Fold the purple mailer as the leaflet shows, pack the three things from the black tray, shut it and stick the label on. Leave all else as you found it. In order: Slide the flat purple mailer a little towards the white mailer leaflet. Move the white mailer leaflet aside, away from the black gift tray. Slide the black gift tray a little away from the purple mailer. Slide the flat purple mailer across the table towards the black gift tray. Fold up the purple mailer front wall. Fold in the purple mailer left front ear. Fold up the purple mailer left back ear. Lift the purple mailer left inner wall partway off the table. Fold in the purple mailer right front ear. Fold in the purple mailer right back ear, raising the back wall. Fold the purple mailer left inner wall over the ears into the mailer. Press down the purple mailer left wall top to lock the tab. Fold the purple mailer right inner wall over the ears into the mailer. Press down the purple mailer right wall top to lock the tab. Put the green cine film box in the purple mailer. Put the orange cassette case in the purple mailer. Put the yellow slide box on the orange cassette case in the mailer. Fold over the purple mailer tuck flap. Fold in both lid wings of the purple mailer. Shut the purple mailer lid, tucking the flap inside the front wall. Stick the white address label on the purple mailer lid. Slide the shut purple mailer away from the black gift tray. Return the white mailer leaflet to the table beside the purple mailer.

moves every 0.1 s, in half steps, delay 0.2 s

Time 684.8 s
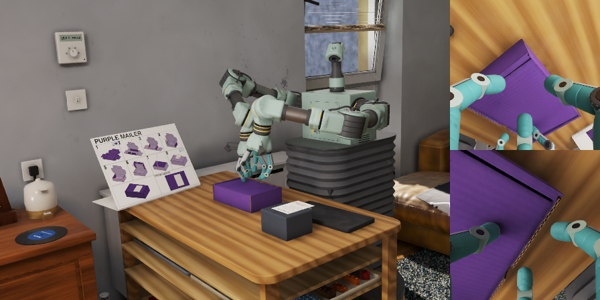C512 R520622713505600503580494560060t500463646i533519646m467519647e508533773 L525605660482597517414493450047t500531647i527484646m473484647e603565641

hold
L503502500
hold
Rt500495502
R504508505t500492502i502501500m497501500 L510504490496504501500t500495500i495504500m506504500
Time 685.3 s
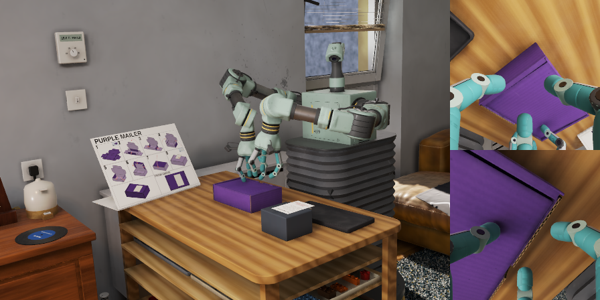C512 R520622713505600503580495560059t500463646i533519646m467519647e508533773 L528605659482597517414493450047t500531647i527484646m473484647e606565639

R504492505t500491502 L529510463488510505500i491505500m509506500
R500480503503494497500t500503501i496498500m504498500 L548516439476522509500t500495500i496503500m504503500
R490470503502482499500t500506500i496498500m504498500 L559518427462536516500t500495500i496502500m505503500
R478468508500464500500t500508499i496498500m504498500 L563518429450548521500t500495500i497502500
R462474511497444500500t500507499i496498500m504498500 L567520437441554523500t500497499i495503498m505503498
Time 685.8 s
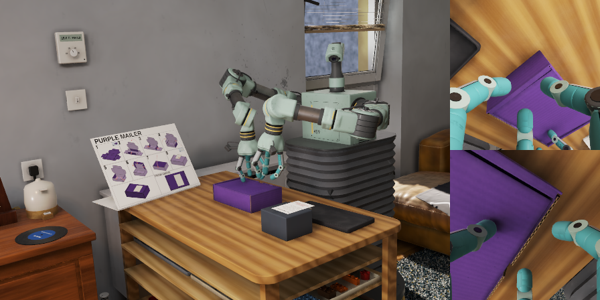C512 R520621713506600504579493561060t500461648i533519646m467519647e508532774 L532606652481597511411487457033t500526647i521488647m479488647e614565636

R451482512497428500500i496498500m504498500 L571522444439556524500t500499500i499501500m501501500
R444488510497418500500i496498500m504498500 L575526453438556523500t500497499i496502498m505503498
R444492510497414500500t500506498i494497498m506496498 L581530459438556523500t500492497i491505496m509505496
R444492510496412501500t500501500i499499500m501499500 L585532468438556523500t500499500i499500500m501500500
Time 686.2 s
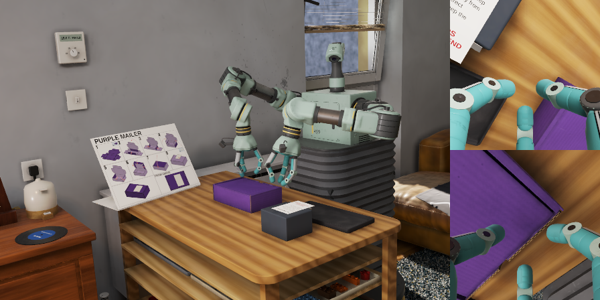C512 R514616714505600505557494582048t500469647i528516646m472516647e507532777 L543609641467594488406466492026t500522646i518490646m482490646e632566631

R444490510496412501500t500499500 L590536474439556524500t500502501i503498502m496497502
R445490509496412501500m499501501 L591538479439556524500
R447490508497412500500 L585540477445552522500t500502501
R448490507497412500500 L566542466459540516500
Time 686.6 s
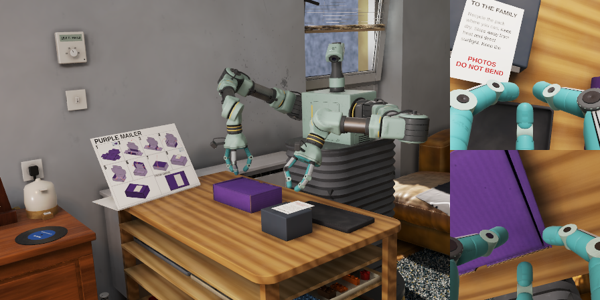C512 R504614715502600504512495599043t500471646i526515646m474515646e505533779 L556614634449581470415459534022t500520646i516491646m484491646e657572631

R448490507497412500500 L542540460472526510500m499500500
R450492505496412501500 L519528469
R450492505494412499500
R453490505494412499500
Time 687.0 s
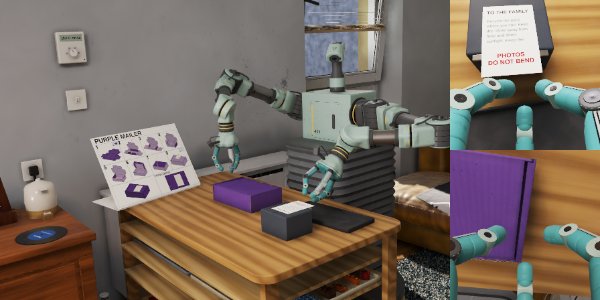C512 R497613716501600504469497595044t500470646i526515646m474515647e504534781 L565620629436569466429462559026t500521646i518490646m482489647e672575634

R454488507497412500500
R457488507497414500500 L501500502
R463490505497422500500
R474494503497446500500
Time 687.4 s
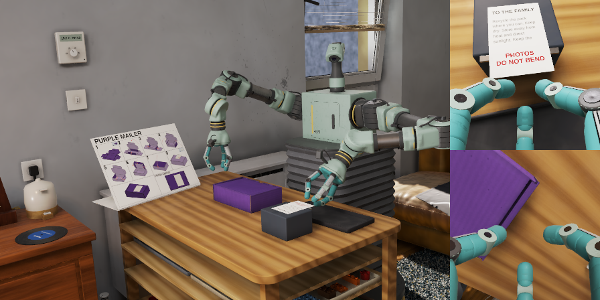C512 R489611716500600501428499570044t500470646i526515646m474515647e503535783 L566621627434567466430463561026t500521647i518490646m482489646e674575635

R485498504498470501500
hold
R500502503500496500500
R503502503500498500500
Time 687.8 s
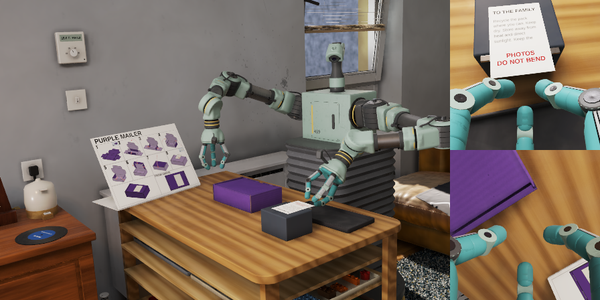C512 R484609716500600500408500540044t500470646i526515646m474515647e502536783 L566621627434567466430463561026t500521647i518490646m482489646e674575635

hold
hold
hold
hold
R500500503
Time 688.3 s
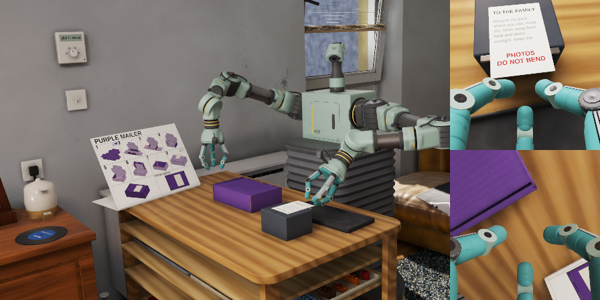C512 R484610717500600500408500539044t500470646i526515646m474515647e502536783 L566621627434567466430463561026t500521647i518490646m482489646e674575635

R499500506
hold
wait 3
L486502493
L470502483500502500500
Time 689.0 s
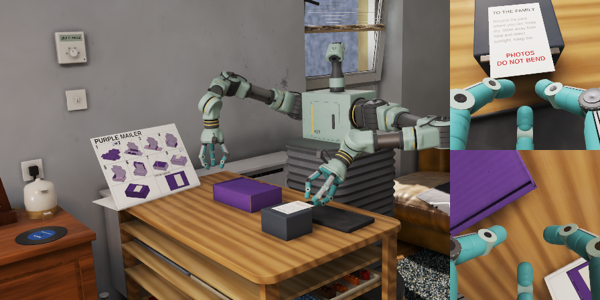C512 R484609717500600500408500539044t500470646i526515646m474515647e502536783 L566621627434567466430463561026t500521647i518490646m482489646e674575635

L458502475
L457500473
R501502502 L465500480
L476500486
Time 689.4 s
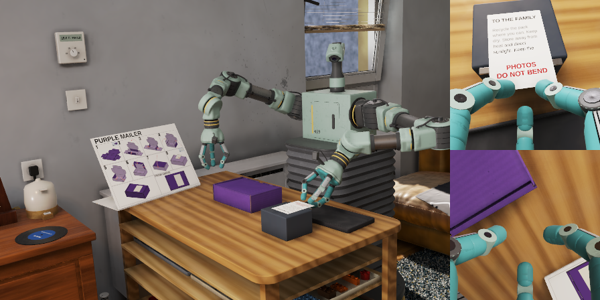C512 R484609717500600500408500539044t500470646i526515646m474515647e502536783 L561622624434567466431463562026t500521647i518490646m482489646e670576634

L486500493
hold
hold
Lt500496500i497502500m503502500
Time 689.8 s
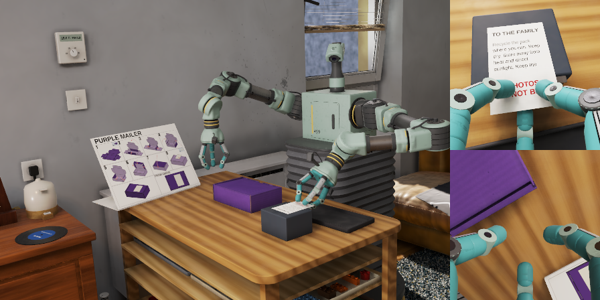C512 R484609717500600500408500539044t500470646i526515646m474515647e502536783 L557621621434567466431463562026t500521647i518490646m482489646e666576633

Lt500495500i496502500m504502500
L503502503m504502500
Lt500497499i496502499m504502499
Lt500497500i498502500m503501500
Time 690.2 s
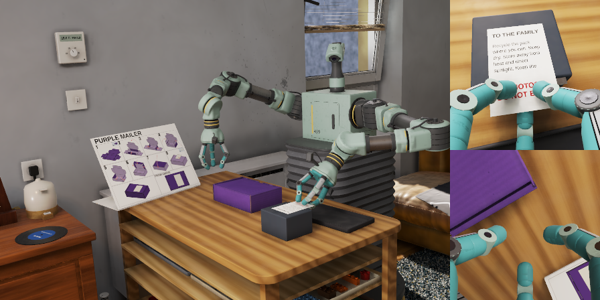C512 R484609717500600500408500539044t500470646i526515646m474515647e502536783 L557621621434567466431463562019t500517647i515491647m484491647e666576633

Lt500498499i498501499m502501499
L501502504t500495498i493503497m506504497
Lt500492496i489506494m511506494
Lt500493497i489505495
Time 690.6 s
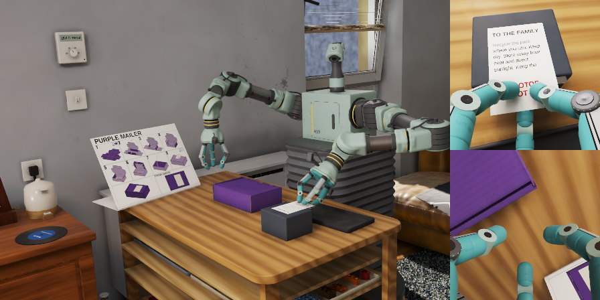C512 R484609717500600500408500539044t500470646i526515646m474515647e502536783 L557621621434567466431463562013t500513645i513493646m487493646e666576633

hold
Lm509506495
hold
L503506503
hold
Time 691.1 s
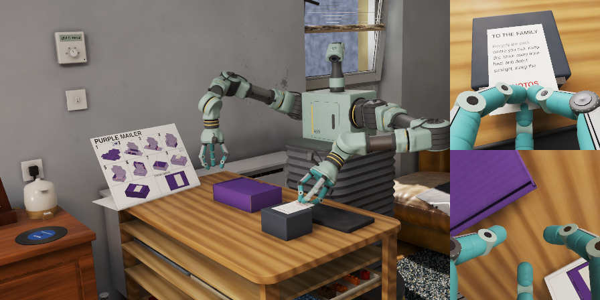C512 R484609717500600500408500539044t500470646i526515646m474515647e502536783 L557621621434567466431463562005t500511644i507498643m489493645e666576633

hold
L503508503
hold
hold
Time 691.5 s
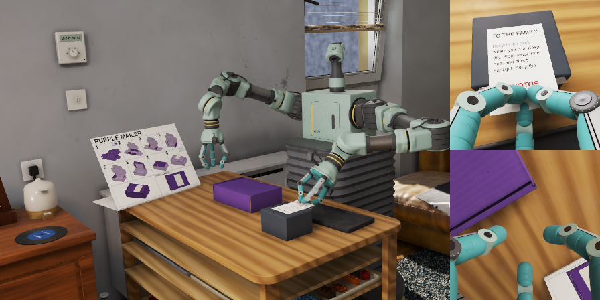C512 R484609717500600500408500539044t500470646i526515646m474515647e502536783 L557621621433567466431462562005t500511644i507498643m489493645e666576633

hold
L504504505
L504502505
L508492506
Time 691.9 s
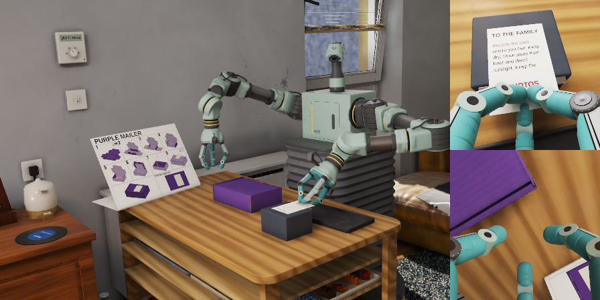C512 R484609717500600500408500539044t500470646i526515646m474515647e502536783 L557621621433566466431462562005t500511645i507498643m489493646e666576633

L512480508
L515460511
L515438511
L510416510t500497499i497500499m505503497
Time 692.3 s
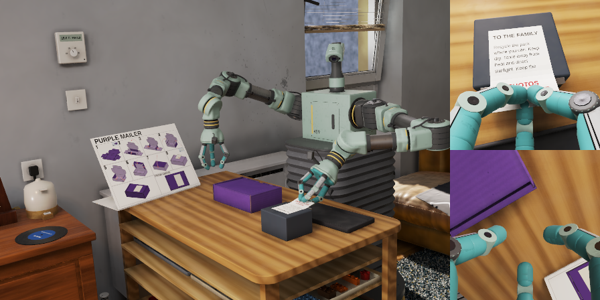C512 R483610717500600500408500539044t500470646i526515646m474515647e502536783 L558620621434567466431463562002t500510644i507498643m491495645e667576633

L504408505500502500500t500499500i499499500m502502499
L498410510
L492414515t500498500i498500500m503502499
L475432539500500500500
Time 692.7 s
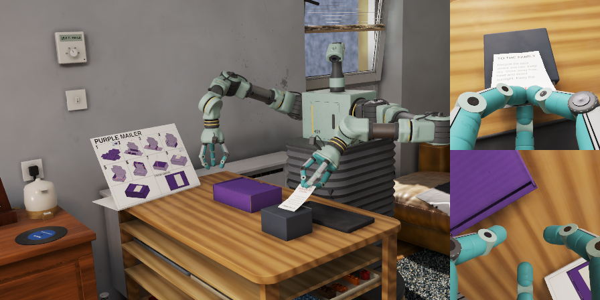C512 R484609717500600500408500539044t500470646i526515646m474515647e502536783 L560605622434567467431463562001t500510644i506497643m492495644e669571633

L455458568500498500500
L436480595t500497499i497501499m504503498e401478484
L427494610e380476487
L425498614498496501500e371472492
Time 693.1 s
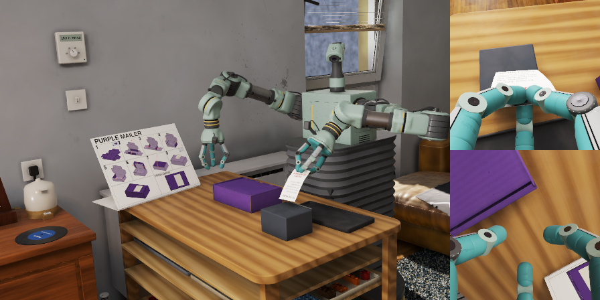C512 R484609717500600500408500539044t500470646i526515646m474515647e502536783 L554596631434567467431462562001t500509645i506497644m492495645e660568631

L428500617m505503498
L429500618
L431500620500498500500i496501499
L431500620t500497498
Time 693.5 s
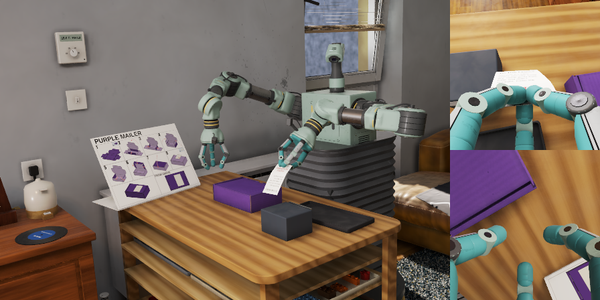C512 R484609717500600500408500539044t500470646i526515646m474515647e502536783 L542596649434567465430462561001t500509645i507497644m493495645e639563631

L432500619500498500500m505504497
L433504620500498500500t500496499i496501498e356458552
L433506620500496500500e360436566
L435508622e366418583
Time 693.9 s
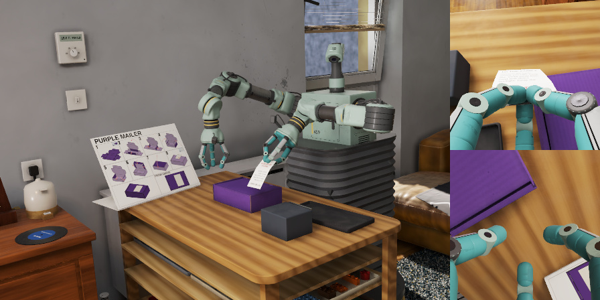C512 R484609717500600500408500539044t500470646i526515646m474515647e502536783 L532596666435567465429463560000t500509645i506498644m492495645e621560634

L435510622t500496498m506504497e375414593
L435512616500498500500i495501498e384424601
L440512609500498500500e396436604
L453512588t500496498e421456586
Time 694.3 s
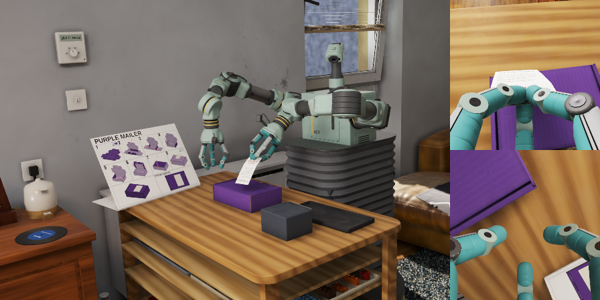C512 R483609717500600500408500539044t500470646i526515646m474515647e502536783 L520597688435567464428463559000t500509646i506497644m493495645e594545651

L472508554e454478554
hold
hold
hold
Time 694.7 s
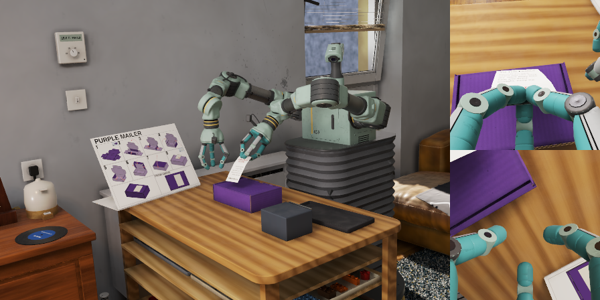C512 R483610717500600500408500539044t500470646i526515646m474515647e502536783 L514599699436567463427463558000t500508646i506497644m493495646e584540661

hold
Li496502498
Lm506505496
hold
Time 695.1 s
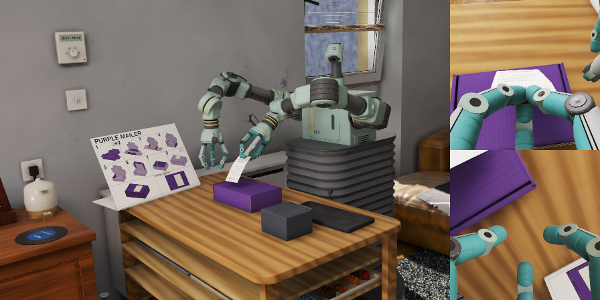C512 R483609717500600500408500539044t500470646i526515646m474515647e502536783 L513599699436567463428463558000t500508646i506497644m493495646e584540662

L504500499i495502498
hold
hold
hold
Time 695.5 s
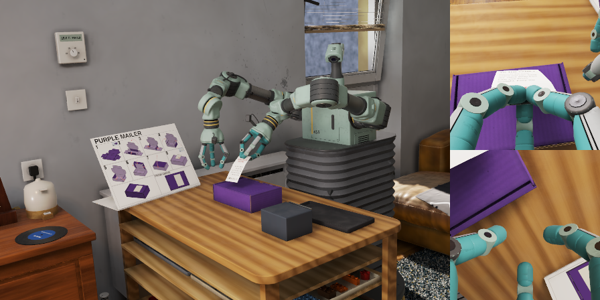C512 R483609717500600500408500539044t500470646i526515646m474515647e502536783 L514599699436567463428463558000t500509646i506498645m493495645e584540662

R517512483 L504522505e494502505
R532520466 L506542508e488504510
R532520466 L514560514e482510512
L521562516e481518511
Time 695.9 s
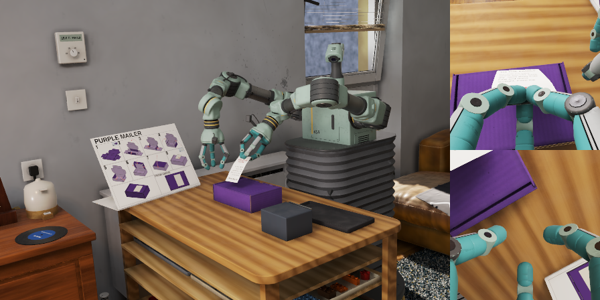C512 R485611715500600500408500539044t500470646i526515646m474515647e503537781 L514601699436567463428463558000t500509646i506498645m493495645e583540662

R509504492 L525562518500502500500e482516512
L527562520e480510519
L524564516e478514521
L520562515e478516518
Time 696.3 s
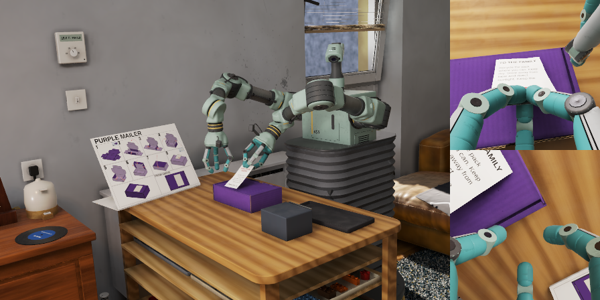C512 R487612712500600500408500539044t500470646i526515646m474515647e503537779 L517611702435567463428463559000t500509646i506498645m493495645e580542665

L515548508e485516510
L509528505e492508506
hold
hold
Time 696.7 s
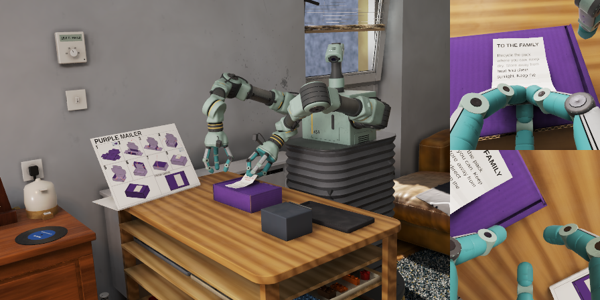C512 R487612712500600500408500539044t500470646i526515646m474515647e503537779 L519619703435567464428463559000t500509646i506498645m493495645e577544668

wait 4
R503502500
hold
hold
R529506463t500502499i498499499m503498499
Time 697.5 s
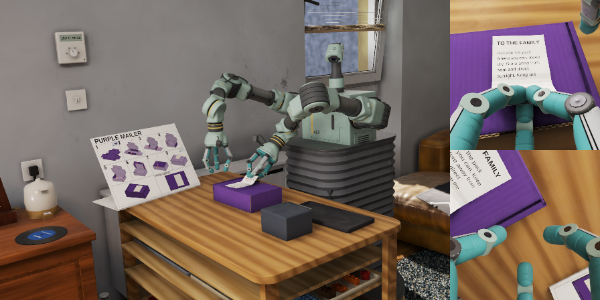C512 R487612712500600500408500539044t500470646i526515646m474515647e503537779 L520619703435567464428463559000t500509646i506498645m493495645e576544668

R555512428t500509497i489494496m512493496
R582522401t500503499i497498499m504498499
R589530400t500510497i488493496m512493495
R580540421t500496502i504502502m495503502 L503502500
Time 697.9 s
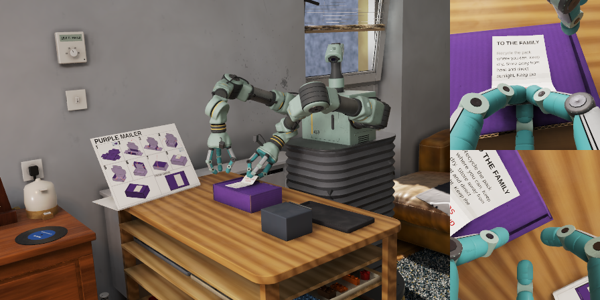C512 R494613703500600500408500539030t500476645i520512644m481511644e506539771 L520619704435567464428463559000t500509646i506498645m493495645e576544668

R560546447t500496502
R535550473i507504503m492505503
R518546490
R509534498
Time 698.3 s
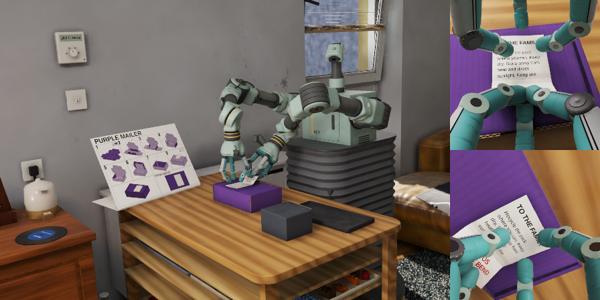C512 R504620692500600501408500539037t500473646i522513646m478513646e511544760 L520619703435567464428463559000t500509646i506498645m493495645e576544668

Lt500497498i496501498m505503497
Ri503501502 L501500502t500499499i499501499m502501499
Rm499500501 L500498500t500501500i501500500m499500500
Rt500498501i504500502 L497496500t500502500i502499500m498499500
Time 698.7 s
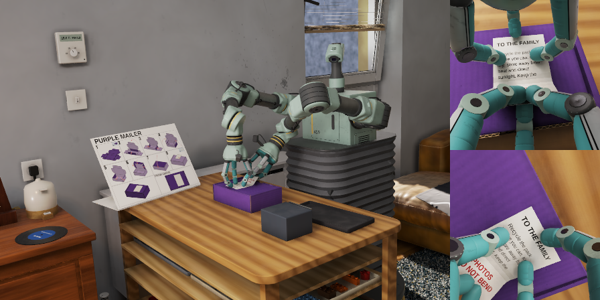C512 R505622692499600499408500539038t500473646i522514645m476514646e511545760 L520619703435567464428463559001t500509646i506497645m492495646e576544668

Lt500501500i501500500m500500499
Rm499499501 L496496498t500501500i502499500m499500499
Ri505500503 L499498498t500504500i504498500m497499499
Rt500497501m498499501 L503496500t500509500i509495501m491496500
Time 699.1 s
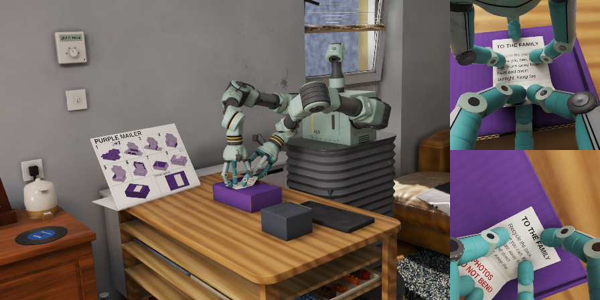C512 R505622692499600499408500539038t500473646i522514645m477514646e511545760 L519619703435567464428463559004t500511646i508497645m491493646e576544668

Ri506501503 L511498507t500505500i505496501m493498500
Rt500497501i507501503 L522496518t500508501i508494502m489495501
L536496528i506496501m492497500
R503518503i508502503 L544494534m493498499
